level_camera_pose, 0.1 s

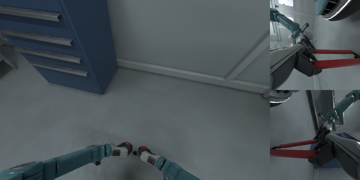R 53 791 114, -13 78 61, -96 -26 13, 12, tips 15 29 124, 15 66 125, 6 45 62. L -43 789 136, 37 75 55, -92 21 33, 13, tips 15 -27 124, 15 -65 125, 6 -45 62. Base. Head 0 55. Camera 1055, 0 82 57, 100 0 0
R513698279487578561404474513012t500500500i500500500m500500500 L489697284537575555408521533013t500500500i500500500m500500500 B500500500 E500500

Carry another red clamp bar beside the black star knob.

R513698279486578561405473513000t503516495i502484496 L489697284537575555408521533000t504482495i502515495 B488475489
